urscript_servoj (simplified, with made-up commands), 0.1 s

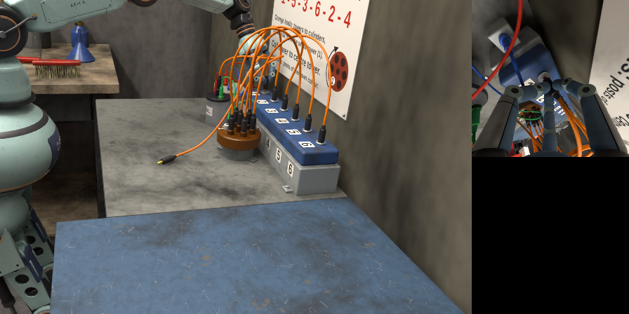R joints -21 65 37 -38 71 88, 730 125 157, 30 -48 -82, 46 -68 57, 9, tips 0 -9 144, 13 5 145, -13 5 145. Torso joints 322. Base. Camera 192 -1217 552, 30 86 -42, 95 -29 8
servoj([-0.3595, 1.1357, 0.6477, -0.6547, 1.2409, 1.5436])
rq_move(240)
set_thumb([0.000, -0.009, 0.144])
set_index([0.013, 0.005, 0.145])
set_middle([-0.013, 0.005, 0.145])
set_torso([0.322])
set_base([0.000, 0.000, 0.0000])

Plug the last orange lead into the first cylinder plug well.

servoj([-0.3586, 1.1478, 0.6476, -0.6556, 1.2312, 1.5491])
rq_move(249)
set_thumb([0.000, 0.005, 0.136])
set_index([-0.011, -0.007, 0.129])
set_middle([0.011, -0.006, 0.130])
